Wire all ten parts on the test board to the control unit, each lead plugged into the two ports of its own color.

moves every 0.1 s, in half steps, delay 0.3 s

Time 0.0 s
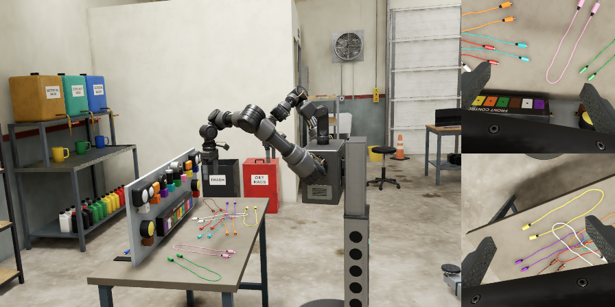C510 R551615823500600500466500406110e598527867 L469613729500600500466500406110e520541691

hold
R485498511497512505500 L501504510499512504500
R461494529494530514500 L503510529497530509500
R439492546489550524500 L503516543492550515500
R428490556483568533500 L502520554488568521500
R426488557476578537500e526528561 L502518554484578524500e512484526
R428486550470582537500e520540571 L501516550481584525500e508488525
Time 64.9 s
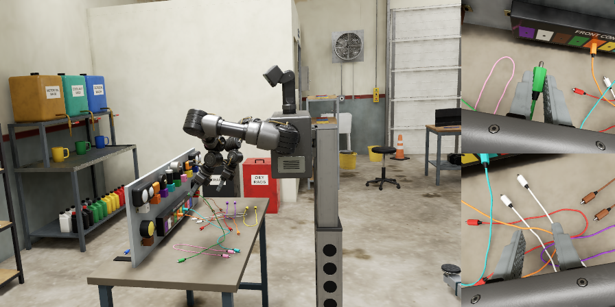C510 R473653817451587507515500599033e521568869 L443638737444581515526500597014e461541681

L477604587501494502500e525640547
L461602577e532636534
L438586557e530604522
L423562535e524576509
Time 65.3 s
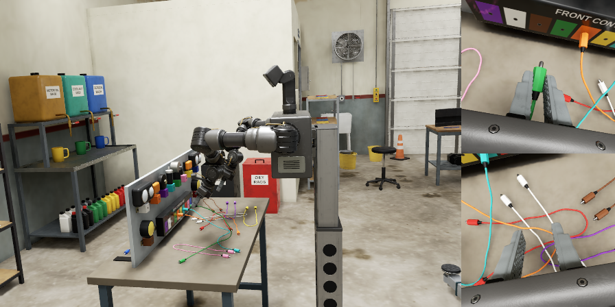C510 R473653818451587507515500599033e521568869 L442659756443581513522500598014e465563699

L423536516501500502500e516548503
L441516506
L465502501
L483498499500500500500
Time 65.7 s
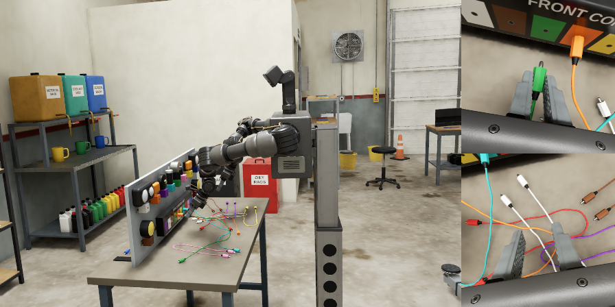C510 R473653818451587507515500599033e521568869 L430675767442581512520500598014e471585705

hold
hold
hold
hold
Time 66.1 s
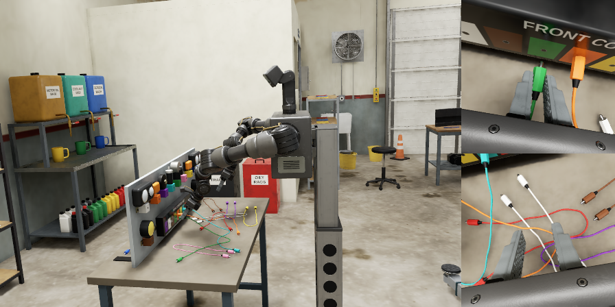C510 R473653817451587507515500599033e521568869 L425676768442581512520500598014e473588706

hold
L499500496
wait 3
L492498502
L485498505
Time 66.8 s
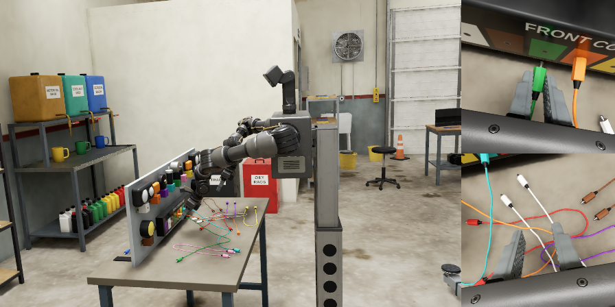C510 R473653817451587507515500599033e521568869 L424676767442581512520500598014e472588705

L481498506
L483498505501500502500
L483498505e505510503
L480500504e506514505
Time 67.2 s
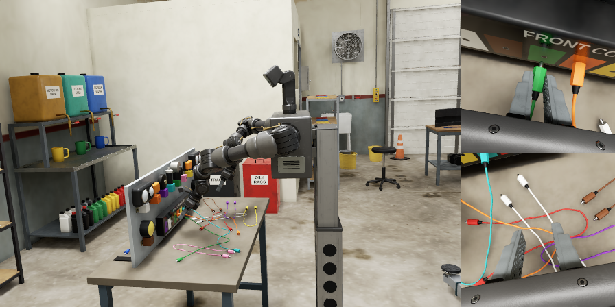C510 R473653817451587507515500599033e521568869 L423676768442581512520500598014e473588706

L476500503e507510508
L470500505e509506510
L470500505
L472500505
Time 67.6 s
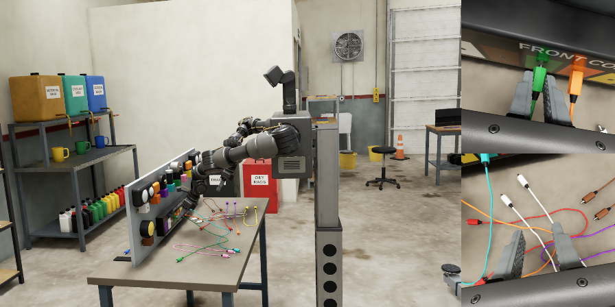C510 R473653817451587507515500599033e521568869 L420676769442581512520500598014e474590707

hold
L476500503
L487500500
L499500498
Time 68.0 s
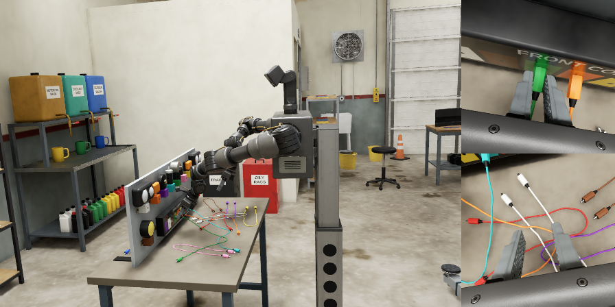C510 R474653817450587507514500599033e521568869 L419676769443582511520500598014e476590709

L501500497
hold
hold
hold
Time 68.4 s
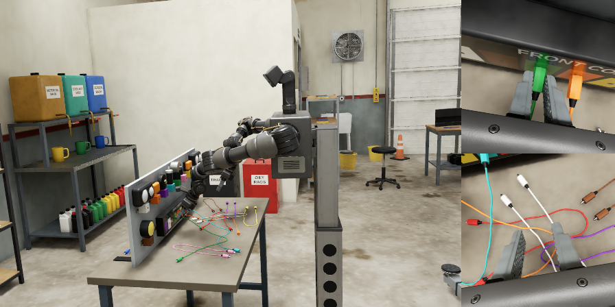C510 R472653818451587507515500599033e521568869 L419676769442581512520500598014e474590707

L502500499
L502500499500500500513
hold
hold
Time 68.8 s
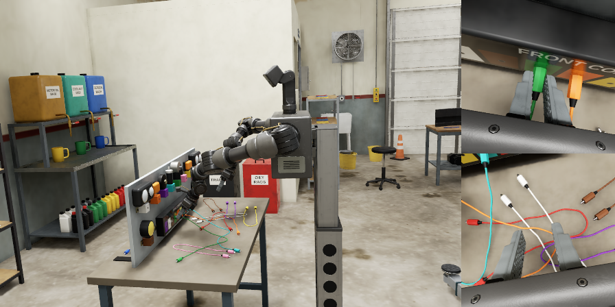C510 R473653818451587507515500599033e521568869 L419676769441580512520500598014e474590707

hold
L509486495
L524466490
L537452463503494495500
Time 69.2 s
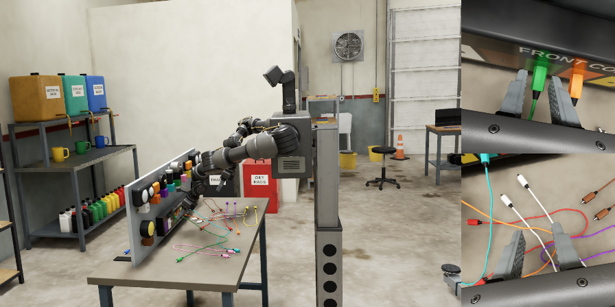C510 R473653817451587507515500599033e521568869 L419676769441580512520500598027e474590707

L541454424507486487500
L530468388513474481506
L519490366517464474500
L508506359519456469500e467504370
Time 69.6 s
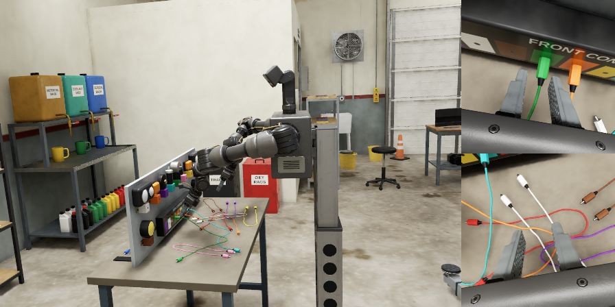C510 R473653818451587507514500599033e521568869 L424669764443581512518498598027e470587702

L506512360518452465500
L507514362516448464500
L510516358515444462500
L510514358511440463500e497488392
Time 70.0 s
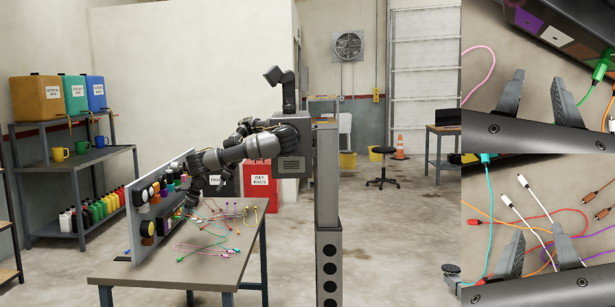C510 R473653817451587507514500599033e521568869 L428667739455589509492486599033e461585678

L507512357508440464500e499474404
L506512360506442465500e503472411
L507516362502446468500e511486415
L506522372500454473500e511484429
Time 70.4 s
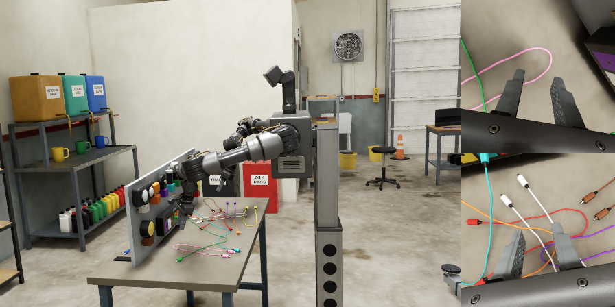C510 R473653817451587507515500599033e521568869 L429670712475597505452483586033e459586654

L506532391498464480500e512492446
L504540419498474486500
L502544453500484492500
L502536479499492496500
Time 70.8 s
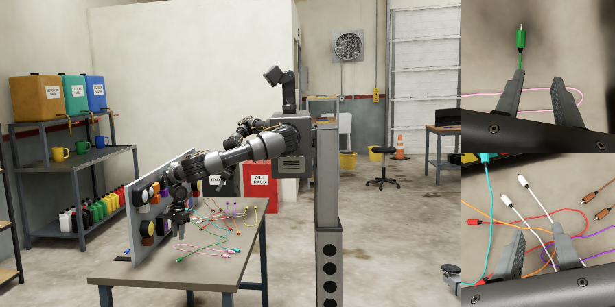C510 R473653817451587507514500599033e521568869 L430674686495600501423495564033e461582637

L500520494499496498500
hold
hold
hold
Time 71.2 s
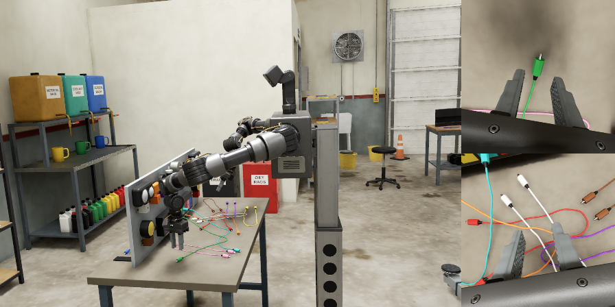C510 R473653817451587507515500599033e521568869 L431681676500600500417500556033e463585633

hold
hold
L501498502
L501498504
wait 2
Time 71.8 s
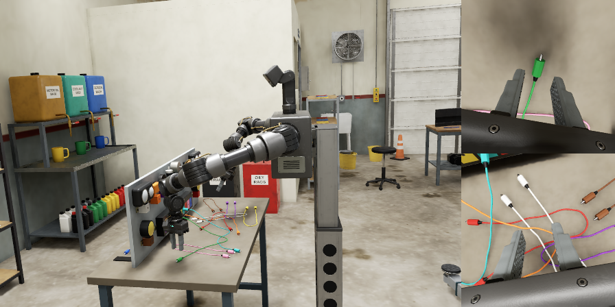C510 R473653817451587507515500599033e521568869 L431682676500600500417500555033e463585633

hold
L501524504500500500494
L502548508
L504564507500502500500
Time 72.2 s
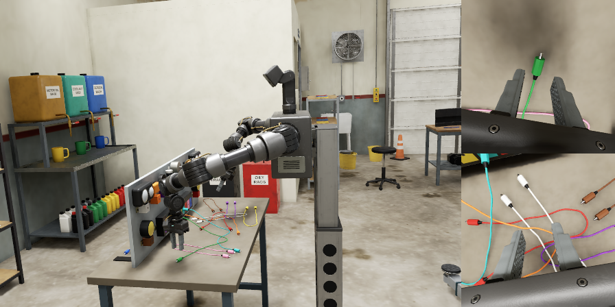C510 R473653817451587507515500599033e521568869 L431681677500600500417500555033e463585633

L503560503
L503548501
L500532500
L500516500
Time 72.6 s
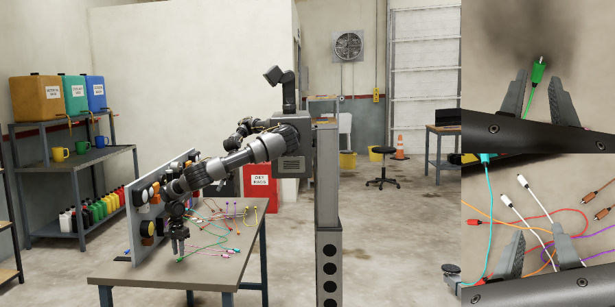C510 R473653817451587507515500599033e521568869 L431690678501600500417500556027e463590636

L500506500500500500480
hold
hold
hold
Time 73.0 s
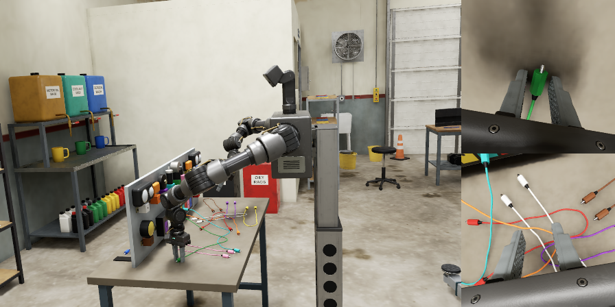C510 R473653817451587507515500599033e521568869 L431696678500600500417500556027e464594639

hold
hold
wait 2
L508476498500498500500
L522454489500494500500
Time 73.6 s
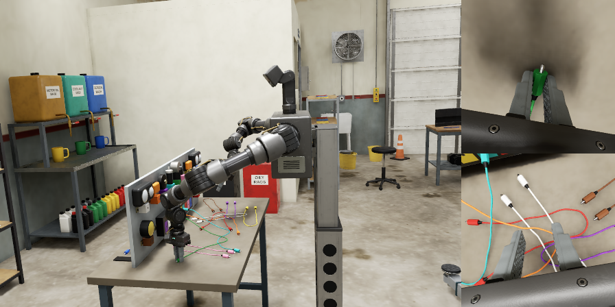C510 R473653817451587507515500599033e521568869 L431696678501600500417500556015e464594639

L552450473500480500500
L586468454500466500500e526486410
L608484445500452500500
L614494441499444498500
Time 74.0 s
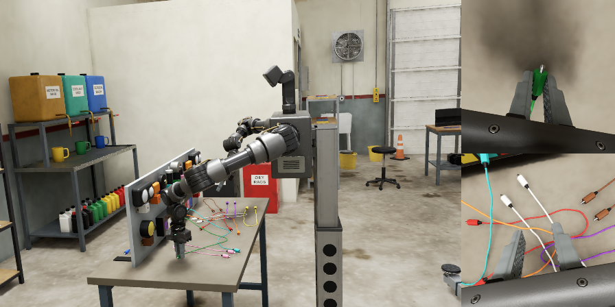C510 R472653818451587507514500599033e521568869 L433692678500600500416500555015e464592635

L614502441499442498500
L607508445499444498500
L594520453499454498500
L576532461500466500500
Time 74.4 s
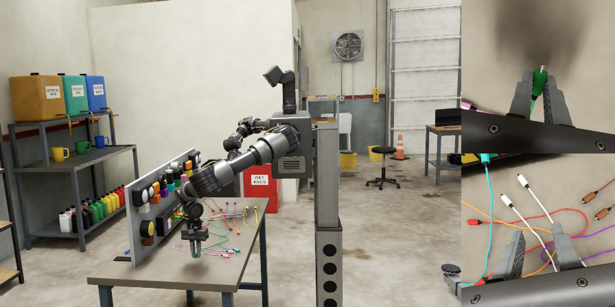C510 R473653817451587507514500599033e521568869 L455687666500600500403500523015e471591617

L545540477500482500500
L520538490
L502524499
L500510500500500500519
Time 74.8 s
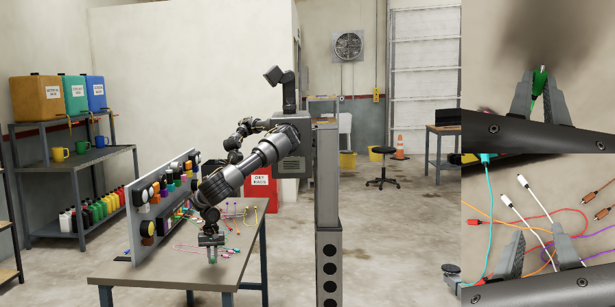C510 R473653817451587507515500599033e521568869 L472692657500600500400500494014e481595604

hold
hold
L500498500
hold
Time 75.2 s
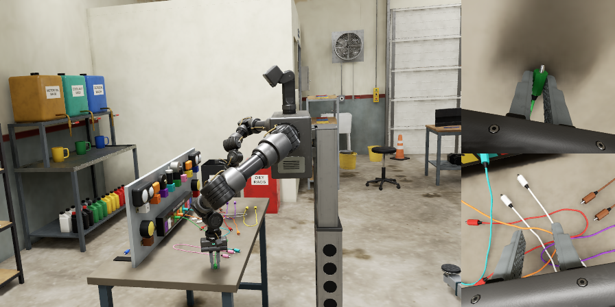C510 R472653817451587507515500599033e521568869 L473696657500600500400500493014e483598604

hold
L500496500
L500480500e493482498
L500460500
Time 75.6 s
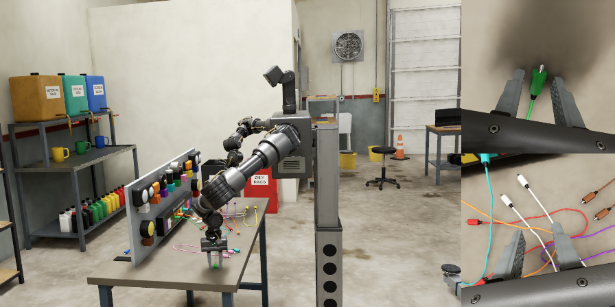C510 R473653817451587507515500599033e521568869 L473696657500600500400500493033e483598604

L500444500
L500440500
L498448501
L500462500
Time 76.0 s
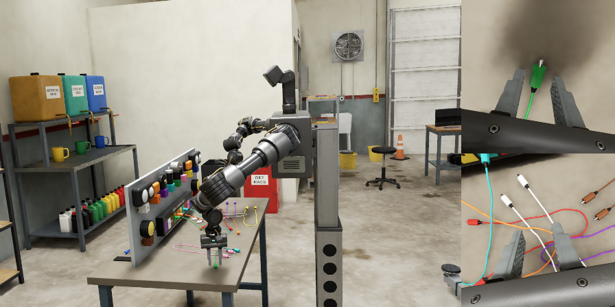C510 R473653817451587507515500599033e521568869 L473691657500600500400500493033e482595603

L500478500
L500492500
hold
hold
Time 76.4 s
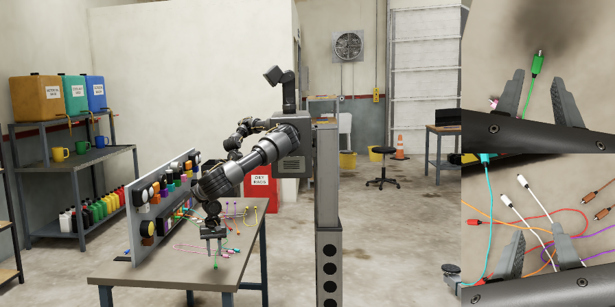C510 R473653817451587507515500599033e521568869 L473682657500600500400500493033e481590602

hold
R497506511500496500500
R492510521500488500500
R490516535499480503500
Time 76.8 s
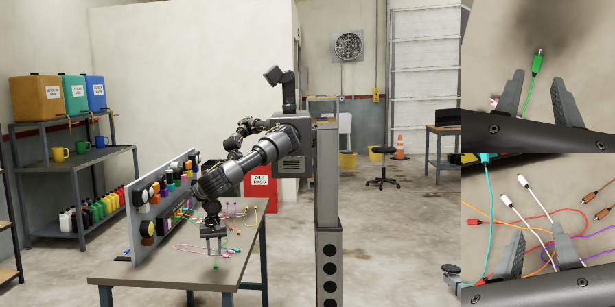C510 R473653817451587507515500599033e521568869 L473681657500600500400500493033e481589602

R487518540499472503500
R487522544499462503500
R485520545499454504500
R483522547500444506500
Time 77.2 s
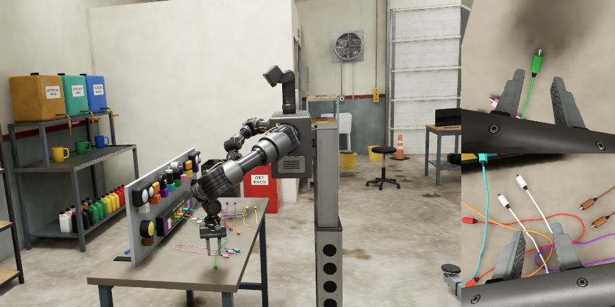C510 R471656822450587503505500600033e528570873 L473681657500600500400500493033e481589602

R483524552498438507500
R482528556497428505500
R483530560495420506500
R483530560495416506500e468500491
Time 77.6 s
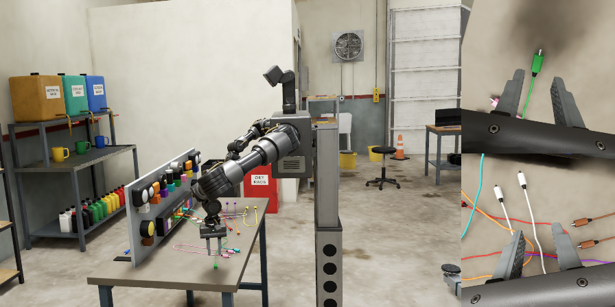C510 R468660831450585486472500596033e543572878 L473681657500600500400500493033e481589602

R486532561495414506500
R486532561495414504500
R488534561494420502500
R489536558494428502500
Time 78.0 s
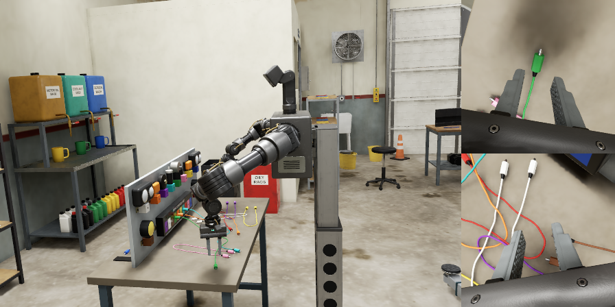C510 R465666843462583459427500568033e545573879 L473681657500600500400500493033e481590602

R488536554496440501500
R490538543498452501500
R491538526500464500500
R497540503500474500500
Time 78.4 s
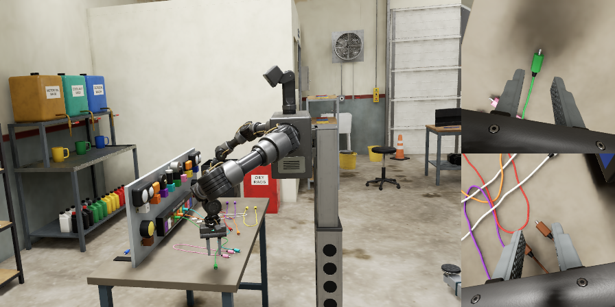C510 R463672854484581443404501527033e524576869 L473681657500600500400500493033e481590602

R501538489500484500500
R503526489500492500500
hold
hold
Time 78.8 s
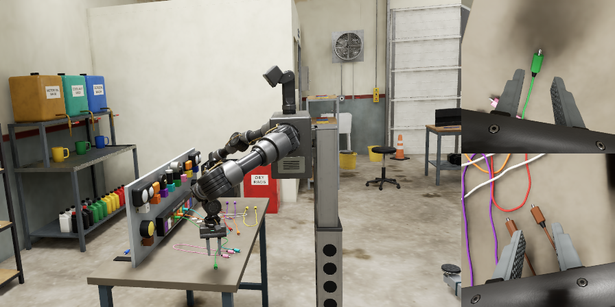C510 R461681859501580440400500499033e507590853 L473681657500600500400500493033e481590602

hold
R500520485
R500540473
R501552464
R500546466
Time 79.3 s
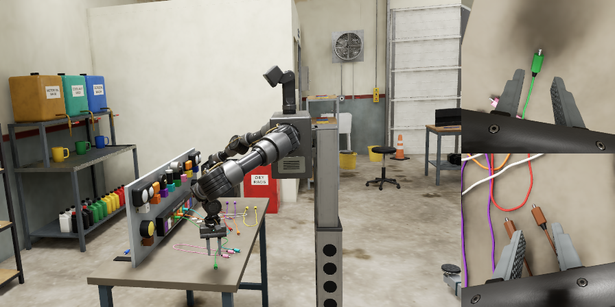C510 R461683858502580440400500497033e506594850 L473681657500600500400500493033e481590602

R502536472
R502526480
R499512490
R499506496500500500474
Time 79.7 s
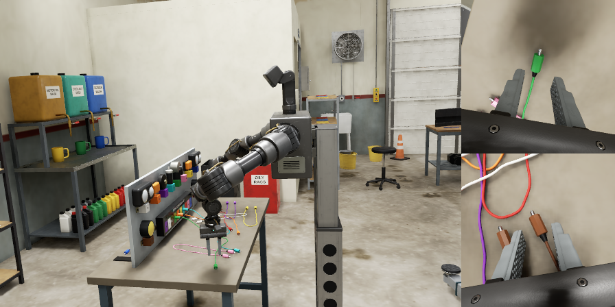C510 R461691852502580440400500497033e506600847 L473681657500600500400500493033e481590602

R500500500
hold
hold
hold
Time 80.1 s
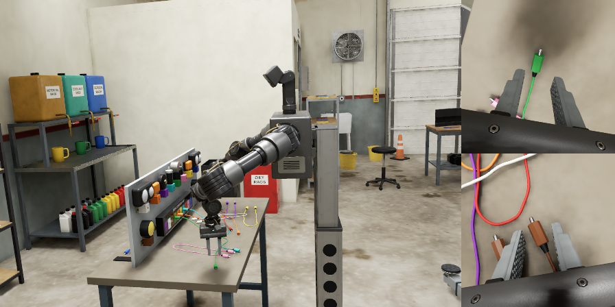C510 R461695849502580440400500497033e506602845 L473681657500600500400500493033e481590602

hold
R500496500
R500472500
R500440500
R503400497500502500500
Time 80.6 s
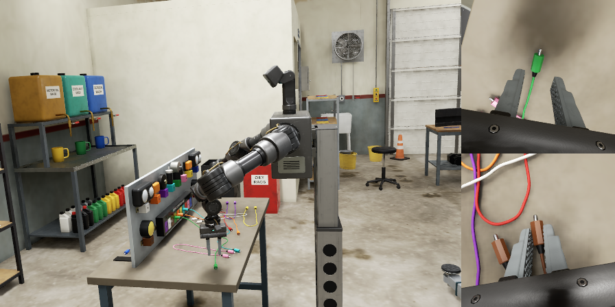C510 R461695849502580440400500497015e506602846 L473681657500600500400500493033e481590602

R512374490500504500500
R518356484500504500500 L502498499
R521354479500504500500
R522354476500506500500
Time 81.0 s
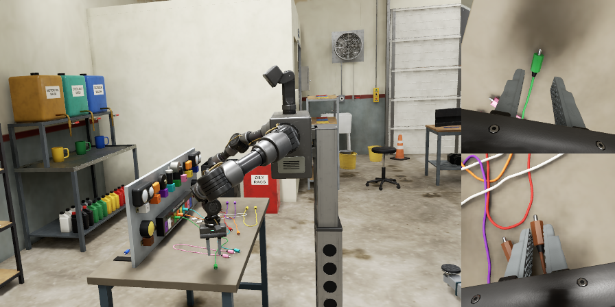C510 R461687849502580440400500497015e508588854 L473681657500600500400500493033e481590602

R521356474497508499500
R519354475497508499500
R519356475497506499500
R516354476500506500500
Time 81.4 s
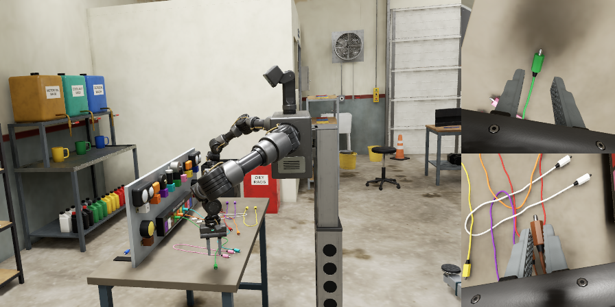C510 R464660846499580441400499500015e520563868 L473681657500600500400500493033e481590602

R511356476499508498500
R505354475499510498500
R503354476499510498500
R501354477498510501500
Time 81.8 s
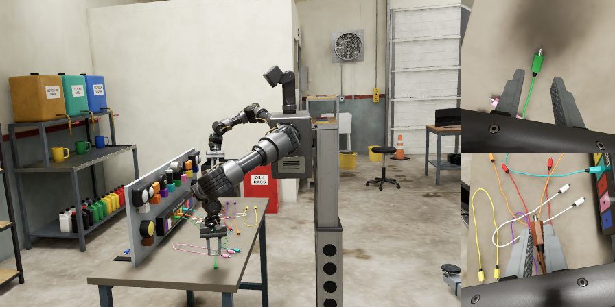C510 R468628841495580440400499506015e533548874 L473681657500600500400500493033e481590602

R499354475498508501500
R499356475498508501500e511434482
R499354475500510500500e509428476
R499354475498510501500e508428472
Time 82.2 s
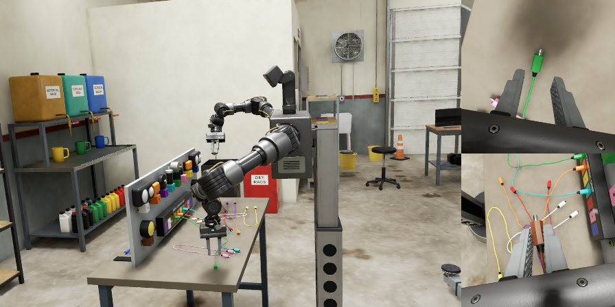C510 R469603837492580441401499512015e541537874 L473681657500600500400500493033e481590602

R500356473497510499500e507418462
R500356475497510499500e506410452
R500356475500510500500e509404441
R497354471498510501500e507404431
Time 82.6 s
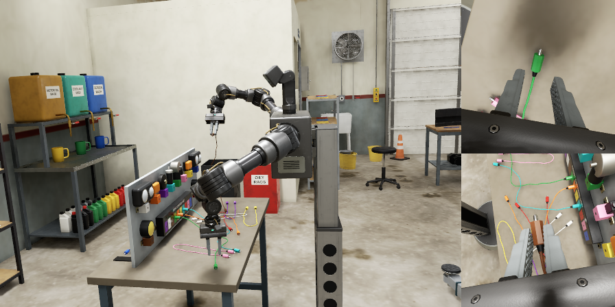C510 R469571831486580441402498520015e543524870 L473681657500600500400500493033e481589602

R497358463498512501500e509402422
R493374444498512501500e502422428
R485392419499510503500e498444440
R476428390498510501500e485480471
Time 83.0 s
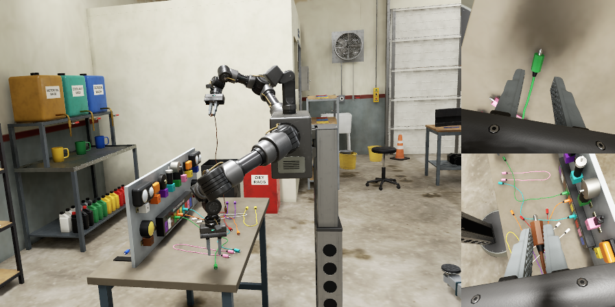C510 R469542826482579441404498526015e544505859 L473681657500600500400500493033e481589602

R470462371498510501500e471506494
R467488363496510501500e456522506
R465500362495510504500e446524496
R466504360494512502500
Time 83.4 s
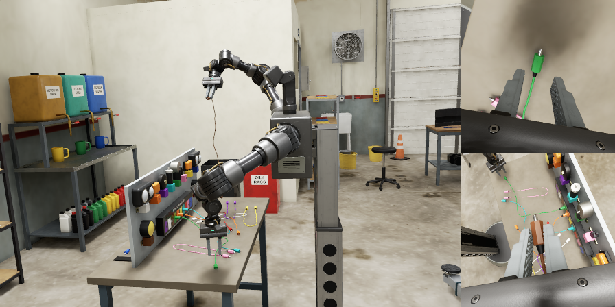C510 R466520811477578442406498534015e544493847 L473681657500600500400500493033e481590602

R467504355494512502500
R467504355497510503500
R467506355497510503500
R465506356496510501500
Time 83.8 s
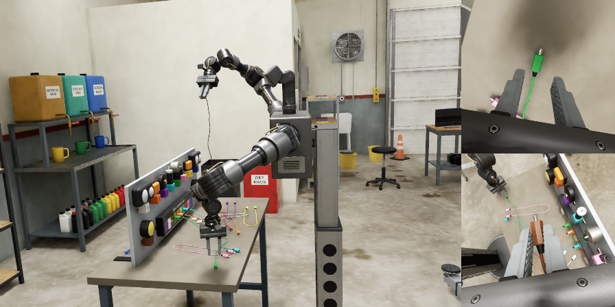C510 R461519787473578443408498540015e534496845 L473681657500600500400500493033e481590602

R466504358494510502500
R465506356494510502500
R466506358495510504500
R465504356497508503500
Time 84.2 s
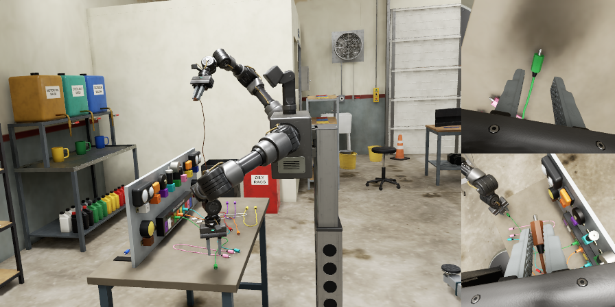C510 R453520755468576444412498547015e521494832 L473681657500600500400500493033e481590602

R467504355497508503500
R466506358496508501500
R466508360496508501500
R466524364497508503500
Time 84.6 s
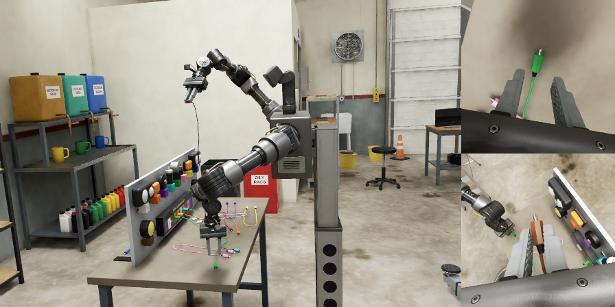C510 R446521727464574444415499553015e511492812 L473681657500600500400500493033e481590602

R469548374497508503500
R476586403497508503500
R482616436496506501500e455550476
R489636472496506501500
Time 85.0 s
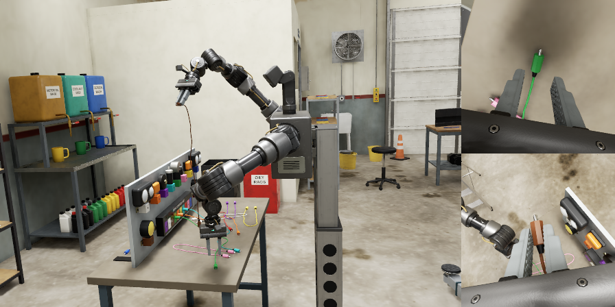C510 R440523699461573444418500557015e505493785 L473681657500600500400500493033e481590602

R495642497496506501500
R498644515
R500630521498504501500
R503586516
